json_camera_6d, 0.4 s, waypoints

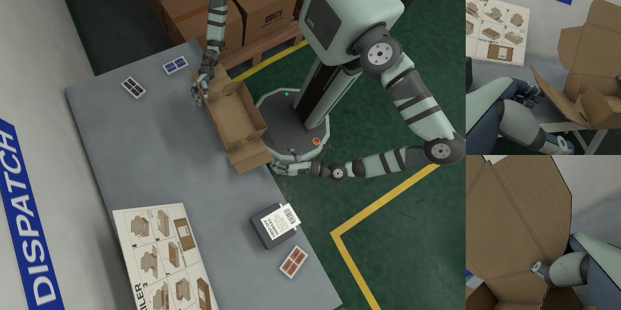R -107 -207 1012, 40 89 -20, -91 36 -20, 0, tips 18 41 102, 20 50 105, 5 49 105, -10 47 102. L 175 1 960, -55 -55 63, 82 -50 28, 73, tips 12 3 105, 17 -83 105, 3 -82 105, -11 -82 102. Base. Camera 977, 3 -31 -95
{"right": {"position": [-0.107, -0.207, 1.012], "rotation": [0.106, -0.261, -0.959, -0.910, 0.365, -0.199], "gripper": 0.000, "thumb": [0.018, 0.041, 0.102], "index": [0.020, 0.050, 0.105], "middle": [0.005, 0.049, 0.105], "ring": [-0.010, 0.047, 0.102]}, "left": {"position": [0.175, 0.001, 0.960], "rotation": [-0.163, -0.671, -0.723, 0.817, -0.503, 0.283], "gripper": 0.073, "thumb": [0.012, 0.003, 0.105], "index": [0.017, -0.083, 0.105], "middle": [0.003, -0.082, 0.105], "ring": [-0.011, -0.082, 0.102]}, "base": [0.000, 0.000, 0.000]}

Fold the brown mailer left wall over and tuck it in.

{"right": {"position": [-0.104, -0.205, 1.022], "rotation": [0.092, -0.243, -0.966, -0.908, 0.378, -0.181], "gripper": 0.000, "thumb": [0.017, 0.071, 0.081], "index": [0.016, 0.029, 0.094], "middle": [0.004, 0.036, 0.099], "ring": [-0.010, 0.043, 0.100]}, "left": {"position": [0.153, -0.047, 0.942], "rotation": [-0.006, -0.747, -0.665, 0.770, -0.427, 0.474], "gripper": 0.080, "thumb": [0.012, 0.009, 0.104], "index": [0.019, -0.091, 0.103], "middle": [0.003, -0.089, 0.105], "ring": [-0.011, -0.089, 0.102]}, "base": [0.000, 0.000, 0.000]}
